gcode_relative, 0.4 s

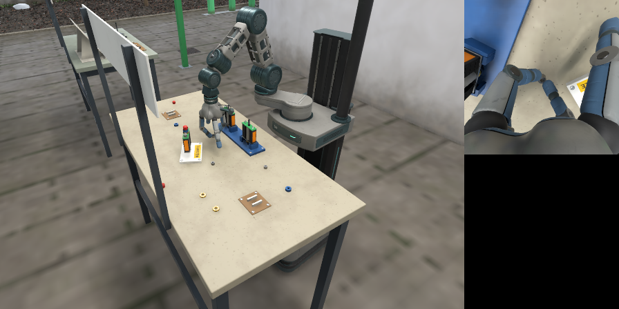R 438 -147 37, 0 0 -100, 93 -36 0, 10, tips 0 -13 158, 113 0 147, 0 16 158, -110 0 149. Base. Camera 1042 828 732, -48 -66 -58, -80 60 -2

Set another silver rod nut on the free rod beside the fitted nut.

G91 G1 X-15.7 Y-0.4 Z60.5 A0.0 B0.2 C18.1 S0.0
M100 (index) -6.4 0.0 4.4
M100 (ring) -0.2 0.0 -1.1
